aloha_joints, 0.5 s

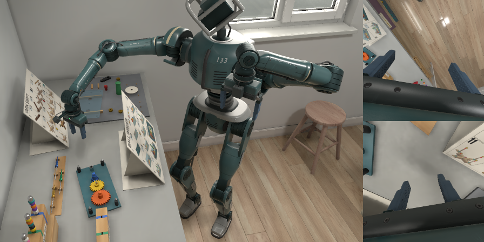R joints 83 58 -106 66 -85 69 5, 511 -461 884, 0 0 -100, 5 -100 0, 56. L joints 139 57 -105 109 -56 107 -124, 358 260 1248, 0 0 -100, -4 100 0, 110. Torso joints 450. Base. Camera 1227 604 1932, -65 -43 -63, -57 82 2
[2.421, 0.996, -1.829, 1.903, -0.986, 1.860, -2.167, 1.00, 1.450, 1.004, -1.842, 1.152, -1.476, 1.205, 0.091, 0.51, 0.450, 0.000, 0.000, 0.000]

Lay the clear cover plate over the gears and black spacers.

[2.422, 0.995, -1.829, 1.904, -0.986, 1.860, -2.167, 1.00, 1.415, 1.319, -1.840, 1.333, -1.484, 1.150, 0.192, 0.80, 0.450, 0.000, 0.000, 0.000]
